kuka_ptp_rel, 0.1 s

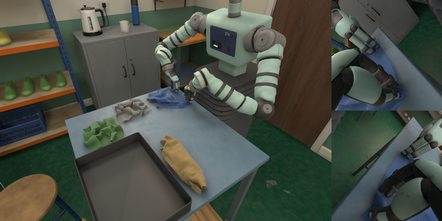R joints 41 46 -43 122 95 -82 -1, 372 -71 13, 0 1 -100, 1 100 1, 27, tips 12 16 105, 17 55 106, 3 56 105. L joints 35 36 -31 121 98 -100 1, 376 75 21, 0 0 -100, 0 100 0, 0, tips 13 -29 105, 18 -40 105, 6 -40 106. Torso joints 202. Base. Camera 912 711 576, -42 -68 -60, -85 53 -1

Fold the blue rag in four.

R: PTP_REL {A1 0.26, A2 -0.27, A3 -0.14, A4 -0.27, A5 -0.05, A6 -0.04, A7 0.09}
R: GRIP(16.4)
R: SET_thumb({thumb_x -0.1, thumb_y 1.7, thumb_z 0.1})
R: SET_index({index_x 0.0, index_y -1.7, index_z 0.1})
R: SET_middle({middle_x 0.0, middle_y -1.5, middle_z 0.0})
L: GRIP(0.1)
